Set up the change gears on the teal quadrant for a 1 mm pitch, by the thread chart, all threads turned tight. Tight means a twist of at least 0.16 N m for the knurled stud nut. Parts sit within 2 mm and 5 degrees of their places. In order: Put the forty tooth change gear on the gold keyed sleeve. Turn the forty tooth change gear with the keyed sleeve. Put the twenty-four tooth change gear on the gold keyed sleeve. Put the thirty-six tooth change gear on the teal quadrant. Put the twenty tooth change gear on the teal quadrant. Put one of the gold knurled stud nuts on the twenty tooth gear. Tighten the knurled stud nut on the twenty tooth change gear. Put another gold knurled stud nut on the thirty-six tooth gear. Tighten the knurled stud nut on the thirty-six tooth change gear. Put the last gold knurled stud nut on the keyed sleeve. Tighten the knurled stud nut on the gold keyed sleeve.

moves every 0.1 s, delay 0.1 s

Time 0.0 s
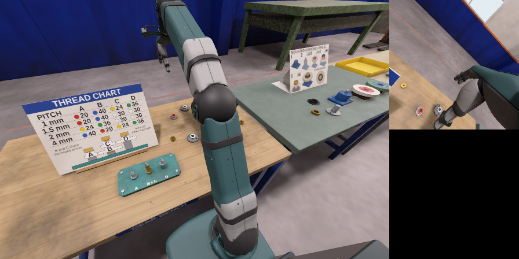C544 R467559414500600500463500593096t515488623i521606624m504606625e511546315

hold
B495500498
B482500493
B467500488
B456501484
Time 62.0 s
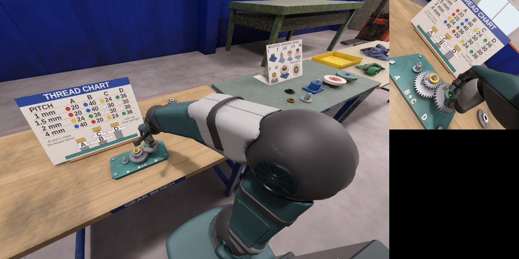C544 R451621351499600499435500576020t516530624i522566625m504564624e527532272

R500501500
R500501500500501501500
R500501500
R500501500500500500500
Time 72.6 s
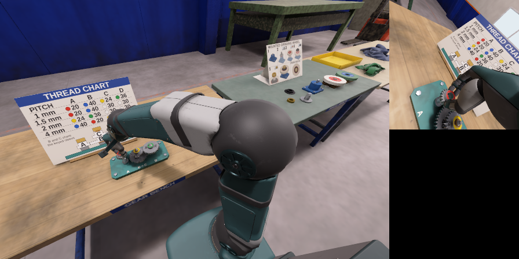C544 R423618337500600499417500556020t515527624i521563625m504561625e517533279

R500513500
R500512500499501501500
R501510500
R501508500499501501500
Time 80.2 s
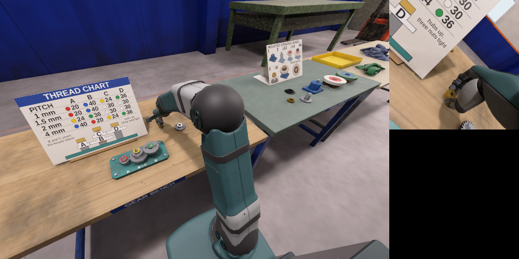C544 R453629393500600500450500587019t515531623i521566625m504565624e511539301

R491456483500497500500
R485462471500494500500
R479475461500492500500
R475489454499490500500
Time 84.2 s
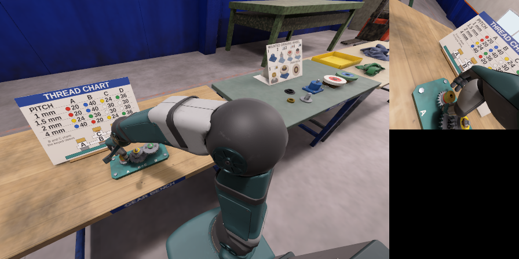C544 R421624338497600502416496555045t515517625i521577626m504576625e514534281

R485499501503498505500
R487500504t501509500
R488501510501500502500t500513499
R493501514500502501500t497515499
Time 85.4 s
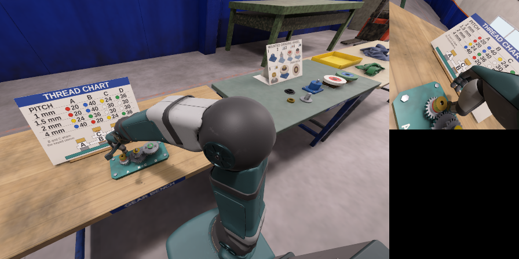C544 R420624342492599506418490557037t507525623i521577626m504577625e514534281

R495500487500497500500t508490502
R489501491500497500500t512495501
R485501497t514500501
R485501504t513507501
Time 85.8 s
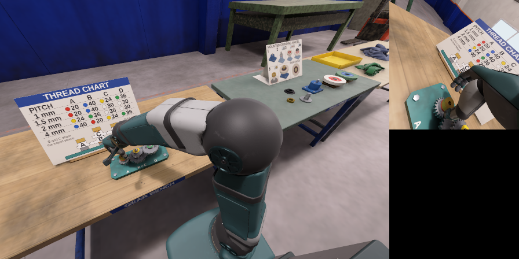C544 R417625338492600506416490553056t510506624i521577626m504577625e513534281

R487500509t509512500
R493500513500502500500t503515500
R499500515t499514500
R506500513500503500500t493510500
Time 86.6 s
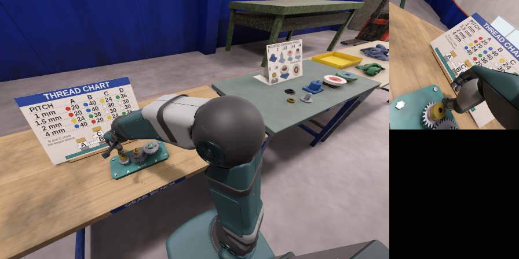C544 R417624345492600505419490558032t520530623i521577626m504577625e512535283

R507502487500498500500t496484502
R501502485500497500500t500481502
R495502486500497500500t505481502
R489502490500498500500t509487502
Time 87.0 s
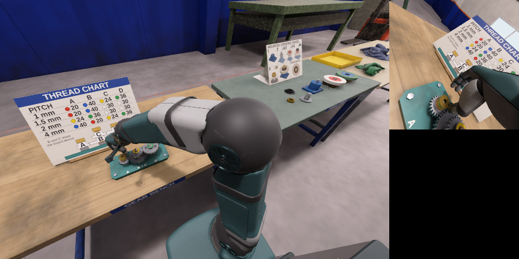C544 R420624340492599506418490556041t504521623i521577626m504577625e515534280

R485501496500498500500t513496501
R486500504t512504501
R488500510500501501500t510509501
R493500513500502501500t504514500
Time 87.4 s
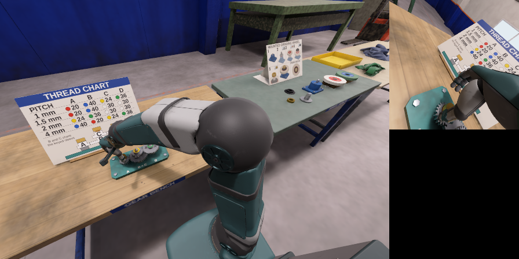C544 R415625339492600505416490553060t519501624i521577626m504577625e511535283

R499500515500503500500t499517500
R505500513500503500500t496516500
R511500510500502500500t490511500
R515501502501501500500t488503500
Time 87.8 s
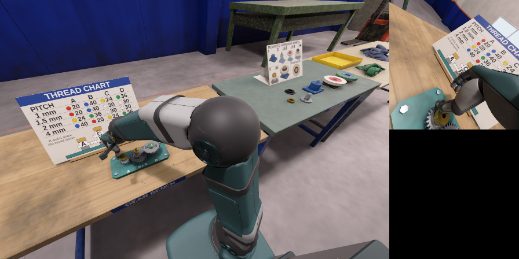C544 R416625345492600505419490557039t529522623i521577626m504577625e511535284

R514501495t488496501
R511502489t487490501
R506502486500498500500t489485502
R500502485500497499500t494480503
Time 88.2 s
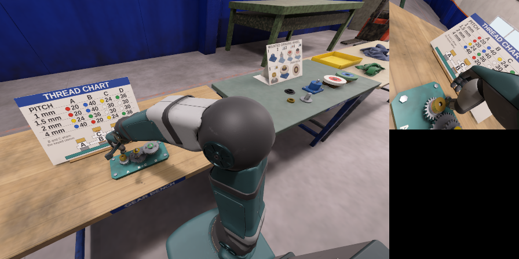C544 R420624343491599506419489557029t511533621i521577626m504577625e514534281

R495502486500497499500t501479503
R490503489499497500500t508481503
R487503494t514488502
R486501502t515499502
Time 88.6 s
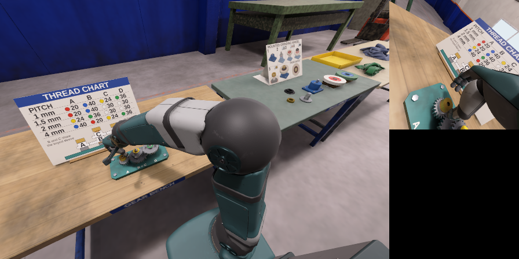C544 R417625338492600505416490553056t502506623i521577626m504577625e513534281

R487500509t515507501
R487500510t511514501
R486500510t508521501
R490500514500501501500t501524500
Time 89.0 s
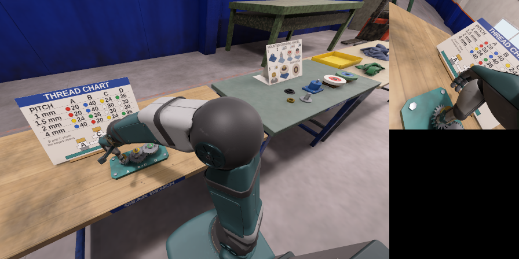C544 R413625341492600505416491554061t523501624i521577626m504577625e509535284

R497499517500502500500t498518499
R500499511500502500500t495506499
R500500504t494498500
hold
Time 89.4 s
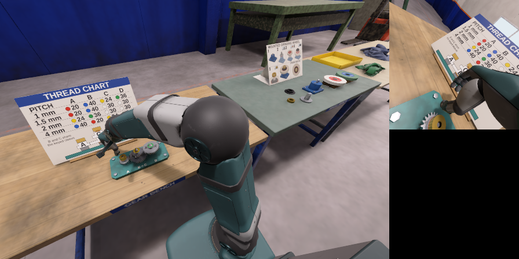C544 R411625346492600505418491556040t520522624i521577626m504577625e507536286

Rt498496501
Rt499498500
hold
hold
R511500503500502501500
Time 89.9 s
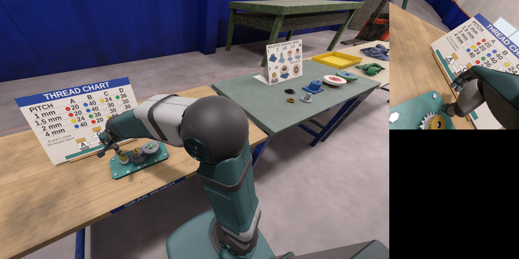C544 R411625346492600505418491556045t515517624i521577626m504577625e507536286

R522500505500503501500
R521500498500502500500
R513500490
R509500487500499499500
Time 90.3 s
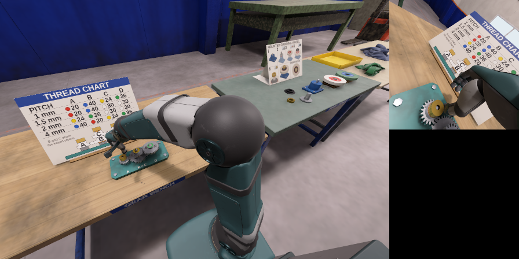C544 R419625345491599506419490558040t512522623i521577626m504577625e512534283

R507501486500498499500t503494501
R503501485500498500500t506490502
R499501484500498500500t509486503
R500501482499497499500t512482503
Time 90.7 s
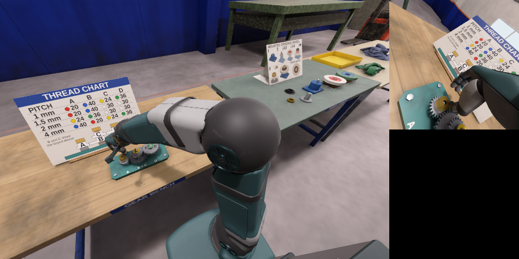C545 R419625340491599506417489555032t501529621i521577626m504577625e515534280

R501501480499497499500t517479504
R502502484t522477504
Rt527480504
Rt523487501
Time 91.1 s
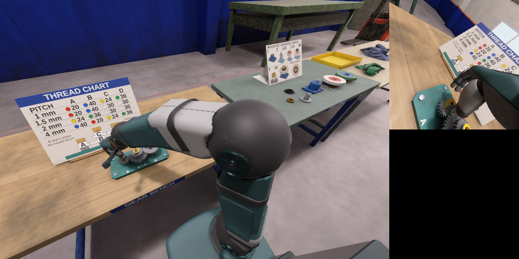C544 R420625335492600506415490552052t517510625i521577626m504577625e516533279

R501500501t502504500
Rt494509500
Rt491509500
R501500501501499499500t495508500i500495500m500495500
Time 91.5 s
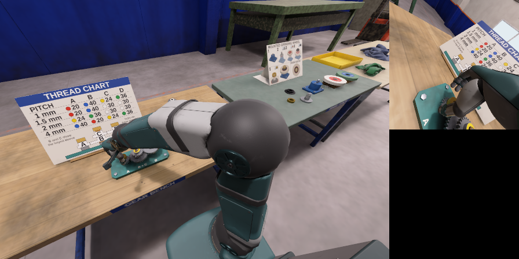C544 R420625335492600505416490553047t517514625i521577626m504577625e516533279

R502500501503495497500
R502500500506492495500t499505500i500496500
R502501500508489494500t500501500m500499500
R502500500509487493500t501507498i500495499m500497499
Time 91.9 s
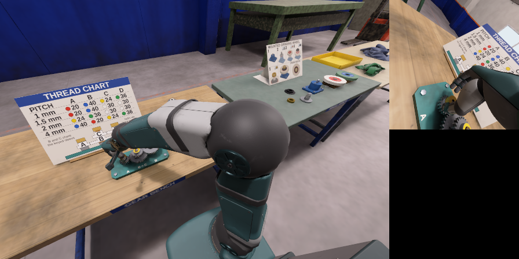C544 R421625336497599513410492542037t515520625i521572626m504572625e516533279

R503500500509486493500t501513497i500491498m500495499
R503501500510486494500t499502500i500501500m500500501
R503501501511486495500m500502501
R503501502510487495500
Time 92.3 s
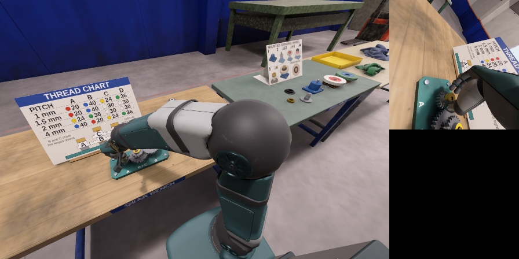C544 R422625336502597526403496524031t517523624i521568625m504570625e516533279

R503501501509488496500t497500500
R503500500508490497500t499500500
R503500500506493498500
R502501500503496499500t501500500
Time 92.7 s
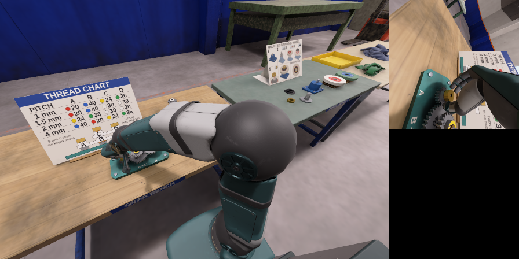C544 R424626337502592540400500506034t514522624i521571625m504571626e517533278

hold
hold
R500500500500500500500t500504500i500497500m500496500
Rt500505500i500495500m500494500
Rt500505500m500494500
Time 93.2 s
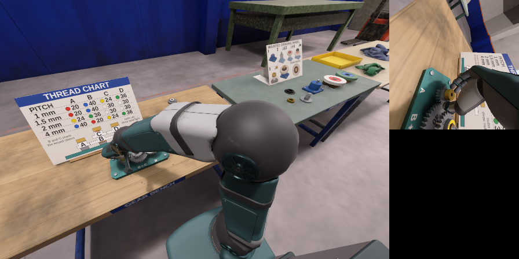C544 R424626337502591541400500505030t515524624i521570625m504569626e518533278

Rt500505500i500495500m500494500
Rt500504500i500495500m500494500
Rt500499500i499500500m500494500
Ri500501500
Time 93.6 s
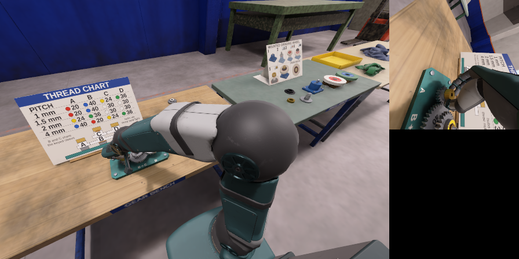C544 R424626337502591541400500505021t515527625i521566626m504561626e518533278

Rt501512497i500492498m500497498
Rt502524493i500484495m501493496
hold
Rt503524491i499484494m501492496
R500499501496504500500t503524491
R500499501492509501500t503527489i498482493m500490495
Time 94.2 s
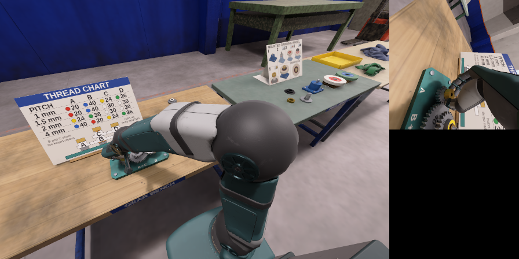C544 R424626337502591541400500505018t515530624i522565625m504560625e518533278

R500499501490512501500t504529489i498480493
R500499501489513502500t505531487i498479492
R500499501489514503500t507533485i499478491m501489495
R500499502489514503500i499479492
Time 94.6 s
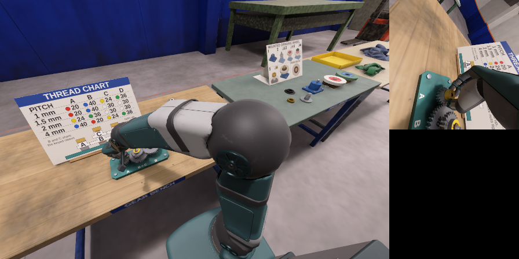C544 R424626337506597524403500524017t511530624i521564625m504560625e516533279

R500499502490515503500t510533486
R501499501490515504500t512533486
R501499501490516505500
R501499501490516505500t515534485
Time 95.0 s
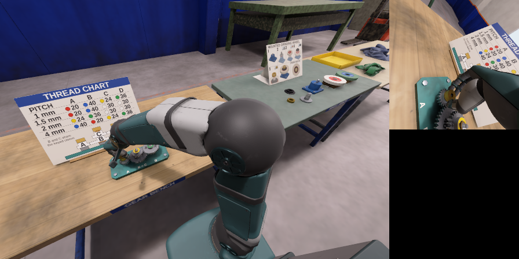C544 R423626337503600508411500545016t508530623i523562625m504560625e515534280

R501499501490516506500
R501499501491516506500t517534486
R501500501491516507500
R501500500491516508500t519534485
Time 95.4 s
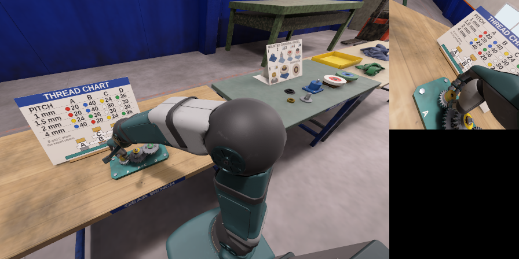C544 R423626337495600494424500565016t507530623i523562625m505561625e516534280

R501500500492515508500
R501500500493515508500t521534485m500487495
R501500499493514509500
R500500499493514509500t523534484i497480491
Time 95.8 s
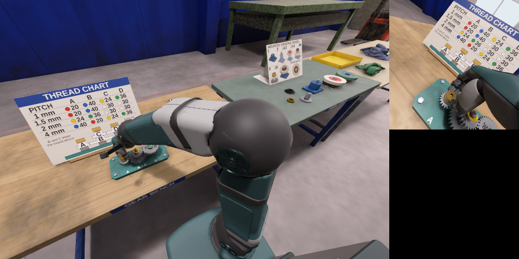C544 R423626337480597486440500580015t506531623i523562625m504562625e517533278

R500500500493513510500
R500500499494512510500t525534484
R500500499496508507500
R499500499498504503500
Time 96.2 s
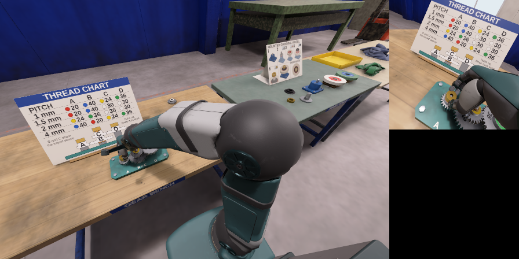C544 R423625337465592482455500589016t505531623i520563625m504563625e519533277

hold
hold
R497500499t514521493i500487495m500491497
R497499499t503504500i500498500m500498500
Rt500498500i500502500m500502500
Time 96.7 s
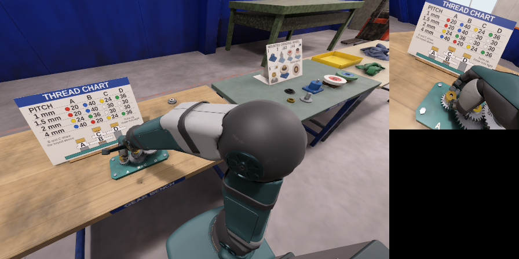C544 R423625337464591482456500590017t505531623i520564625m503563625e519533277

Rt502496500i500504500m500504500
Rt504492501i500508500m501507500
Rt509488501i501510500m501511499
Rt509491501i501506500m501508500
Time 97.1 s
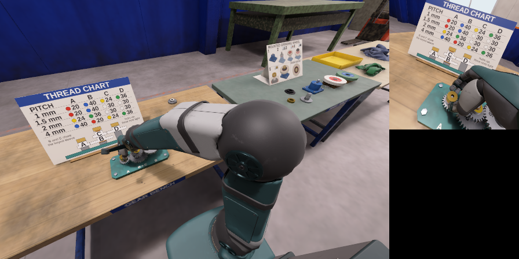C544 R423625337463591482456500590030t506525623i520570625m504569625e519533278

R501500500t506496501m500504500
Rt503500500
Rm500499500
R500500500501498498500t502504500i500498500
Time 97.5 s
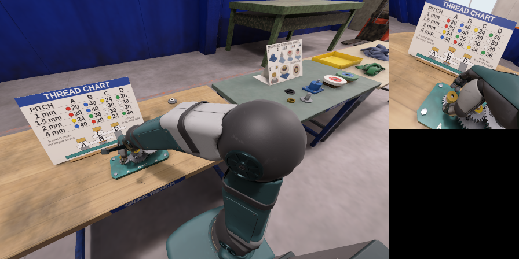C544 R423625337463591482457500590041t514518624i521574625m504575625e519533278

R499500500502495496500t502512499i500493499m500497499
R499500500504492494500t501503500i500497500m500499500
R499499500505489492500t501511498i500492499m500495499
R499499500506488491500t499496501i501502501m500498501
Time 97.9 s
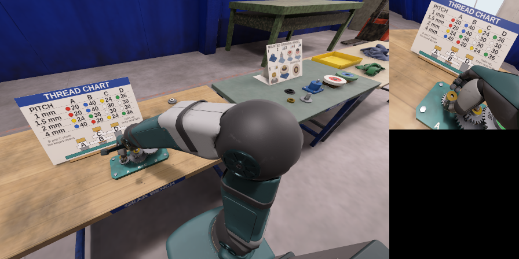C544 R423625337471594483449500586031t516525624i521570625m504573625e518533278

R498500500506487491500
R499500500506487491500t499495501
R499500500507487492500i500501500
R499500499507486493500
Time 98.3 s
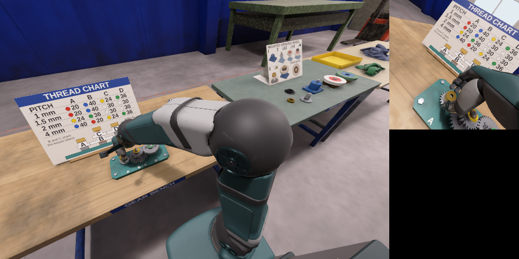C544 R423625337486598487435500576033t515523625i521571626m504571626e517533279

R499500499508486494500
R500500499508486494500
R500500499508486494500
R499501499508487494500
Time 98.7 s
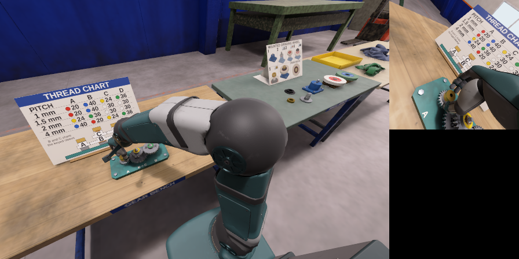C544 R424625337499600499418500558034t515522625i521571626m504571626e515534280

R499501499508487495500
R500500499508487496500
R500500498507489497500
R500500499505492498500
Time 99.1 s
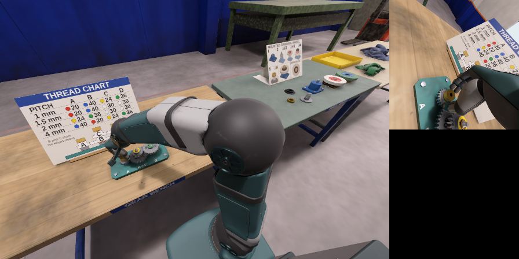C544 R424626337505599512409500540034t515522625i521571626m504571626e515534280

R500500500504494498500
hold
R500500499501499500500
hold
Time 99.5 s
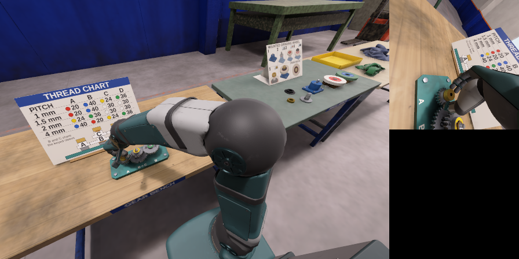C544 R424626337506598517406500534034t515522625i521571626m504571626e515534280

Rt500506500i500494500m500494500
hold
Rt500506500i500494500m500494500
Rt500505500i500494500m500494500
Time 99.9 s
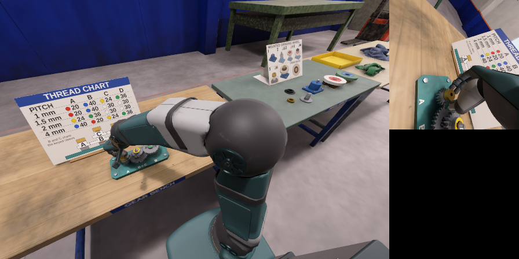C544 R424626337506598517406500533024t515527625i521566626m504566626e515534280

Rt500500499i500499500m500494500
Rm500494499
Rt500503499i500495499m500499499
Rt501516496i499487496m500496497
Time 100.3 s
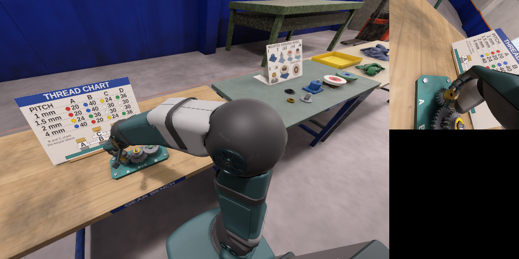C544 R424626337506598517406500533020t515527624i522565626m504561626e516534280

R501500500t503526492i499481494m500493496
Rt503526491i499481493m500492496
R501500500498503501500t503526491i499481493
R500500501494509502500i498480493m501493497
R500500501491514504500t504526490i498479492
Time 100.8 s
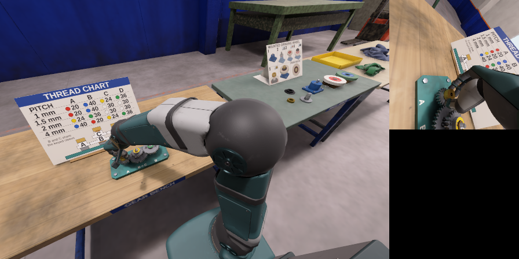C544 R424626337505599512408500539017t514529624i522564626m504559624e515534280

R501500501490516505500t505528489i498478492m501492497
R501500501490515505500t507531488i498478491m500491497
R501500501491515506500t509533486i497476490m500490496
R501500501491515507500t510534486
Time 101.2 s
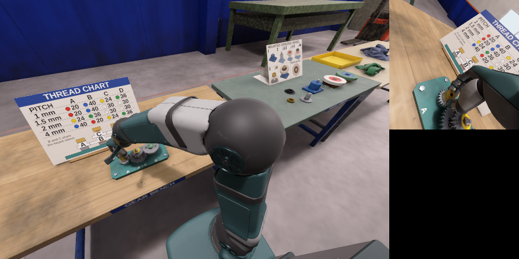C544 R424626337498600498420500560016t509530624i523562626m504560625e515534280

R501500501491515507500t512534486i497476490m501489496
R502500501492515507500t514534486
R502500501492515508500t517534486
R502500500493515509500
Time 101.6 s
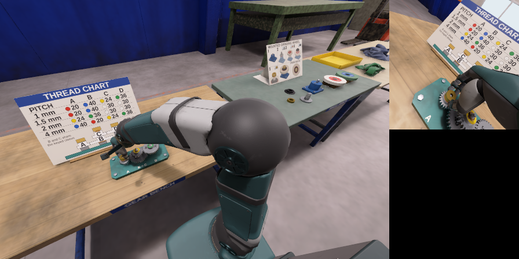C544 R423626337485598488435500576015t506530623i523562626m504561625e517533279

R502501500493514509500t519534485m500488495
R501501499493513509500
R501501499494513509500
R500501499495510507500t521533485i497476489
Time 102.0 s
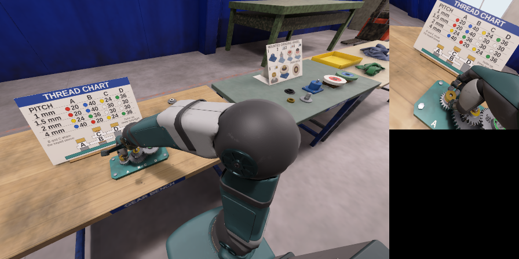C544 R424625337469594483451500587014t505532622i523562626m503561625e519533278

R500500499498505504500
R499500500t523532486m502486494
Rt524531486i495475488
hold
